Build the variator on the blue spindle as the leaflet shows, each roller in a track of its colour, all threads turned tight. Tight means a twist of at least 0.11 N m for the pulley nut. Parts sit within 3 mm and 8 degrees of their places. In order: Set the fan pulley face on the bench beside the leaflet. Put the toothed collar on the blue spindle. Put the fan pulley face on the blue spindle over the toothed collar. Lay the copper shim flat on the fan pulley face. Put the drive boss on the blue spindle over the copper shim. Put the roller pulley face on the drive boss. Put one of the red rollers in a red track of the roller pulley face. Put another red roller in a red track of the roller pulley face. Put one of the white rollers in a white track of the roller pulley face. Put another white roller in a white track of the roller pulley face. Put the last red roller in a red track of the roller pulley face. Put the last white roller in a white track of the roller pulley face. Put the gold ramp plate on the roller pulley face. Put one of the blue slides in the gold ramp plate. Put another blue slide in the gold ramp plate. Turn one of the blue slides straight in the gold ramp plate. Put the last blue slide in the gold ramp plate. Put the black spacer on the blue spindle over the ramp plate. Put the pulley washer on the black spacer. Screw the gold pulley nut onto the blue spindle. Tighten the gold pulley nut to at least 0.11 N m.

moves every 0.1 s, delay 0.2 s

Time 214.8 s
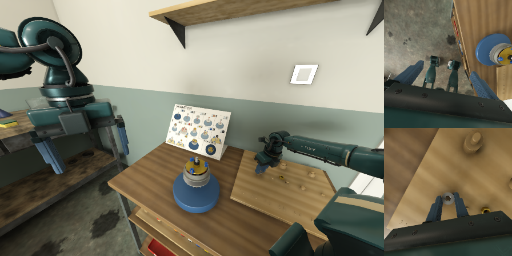C524 R587618379494598516593500536028e617547301 L448545309500600501586499552110e403504249 E470525

R459475487
R455476486499500500500
R453476485
R453476485
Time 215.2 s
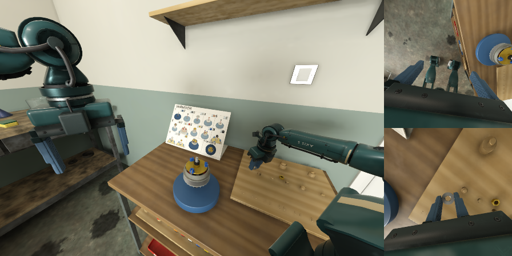C524 R573608375495598517594499535028e617547301 L448545309500600501586499552110e403504249 E470525

R453476485499499501500
R454476485
R453476485
R453476485e482487522
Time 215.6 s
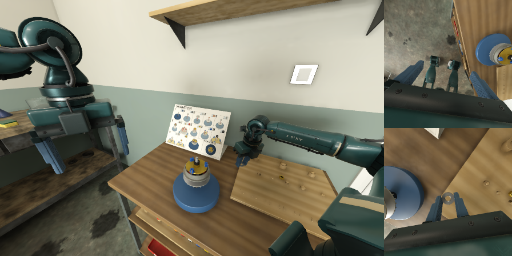C524 R554598368494598516593500536028e613545306 L448545309500600501586499552110e403504249 E470525

R453476485e479483523
R454476485
R454476485499500500500
R455476485
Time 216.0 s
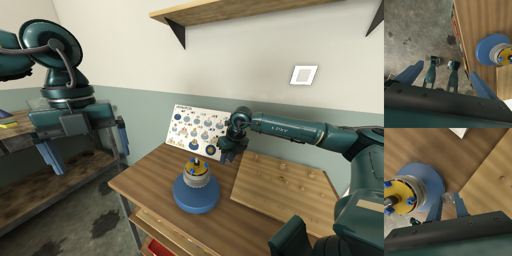C524 R535588362494598517593500536028e606540316 L448545309500600501586499552110e403504249 E470525

R455476486
R461481488500500500500
R471490491
R484497495
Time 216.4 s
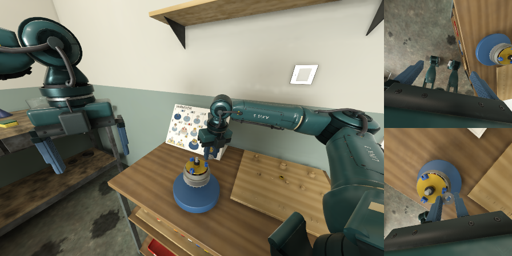C524 R516578355494598516593500536028e594533325 L448545309500600501586499552110e403504249 E470525

R494500498
hold
R500500500
hold
hold
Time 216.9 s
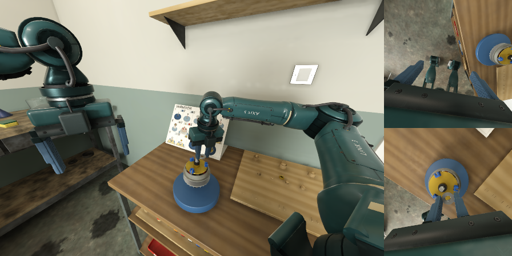C524 R510576353494598516593500536028e588530329 L448545309500600501586499552110e403504249 E470525

R495502504
R490504508
R488505510
R490504509
R494505505
R498507501
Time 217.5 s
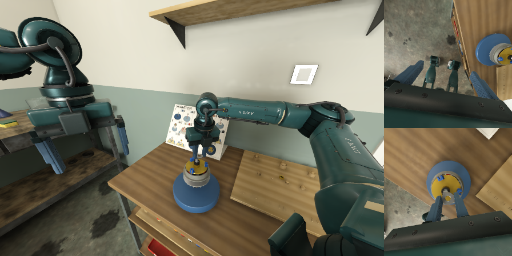C524 R507578356494598516593500536028e584530331 L448545309500600501586499552110e403504249 E470525

R500510500e500500500
R500512500
R500512500
R500513500
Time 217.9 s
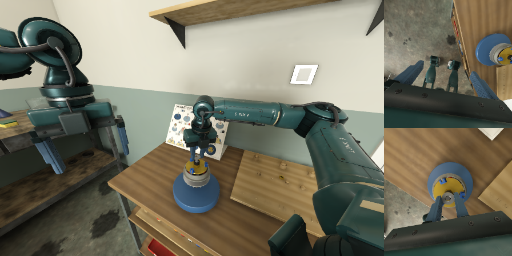C524 R505581357494598516593500536028e583530331 L448545309500600501586499552110e403504249 E470525

R500507500
hold
hold
R501501500499500500510
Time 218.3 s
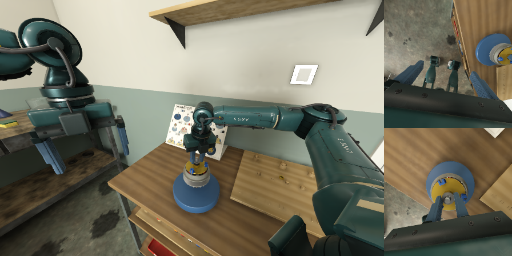C524 R505585357494598517593500536028e583531332 L448545309500600501586499552110e403504249 E470525

hold
hold
hold
R499498500
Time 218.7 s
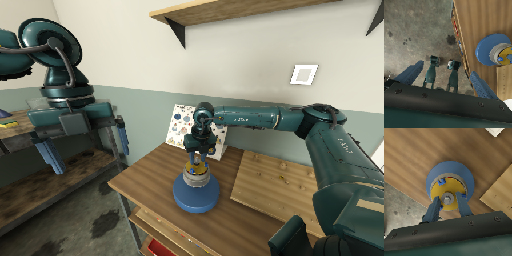C524 R505585357494599516593500536038e583531332 L448545309500600501586499552110e403504249 E470525

R499487501
R500473501
R504460500500497500500
R510457501500493500500
R525476503500483499500
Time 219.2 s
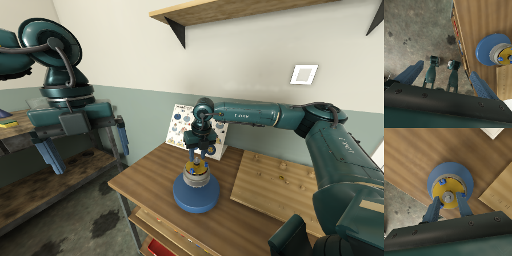C524 R505578357494599516593500536038e583529331 L448545309500600501586499552110e403504249 E470525

R540501505499474499500
R549517506498469499500
R549522505499468499500
R548524505500467498500
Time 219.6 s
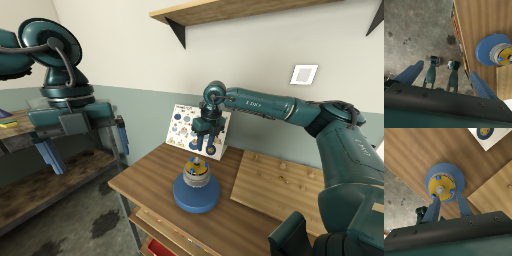C524 R515570358492599513583500555038e590530327 L448545309500600501586499552110e403504249 E470525

R548524506500467498500
R549524506500468498500
R549523506500468498500
R549523506500467498500
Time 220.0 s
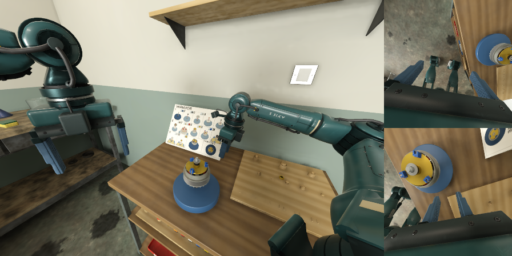C524 R535579361489599506550500587038e604539318 L448545309500600501586499552110e403504249 E470525

R549523506501467497500
R549524506501468497500
R550523507501468497500
R550523507502467497500
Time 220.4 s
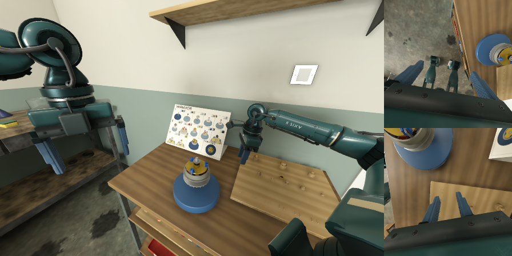C524 R556589364491600500506500600038e612544308 L448545309500600501586499552110e403504249 E470525

R549523507502467497500e507507486
R550524507502468497500e506507488
R550523507502468498500e504505489
R550523507503467498500e504503490
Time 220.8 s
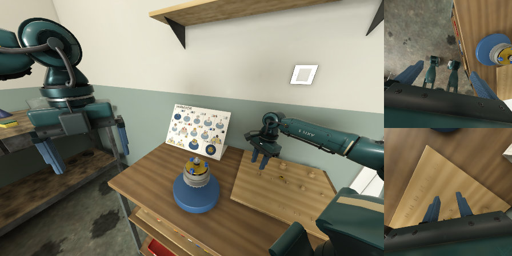C524 R576598367495600498461500592038e616546302 L448545309500600501586499552110e403504249 E470525

R549523507503467498500e503503493
R547523507503469498500
R544521507503472498500
R533518505503478498500
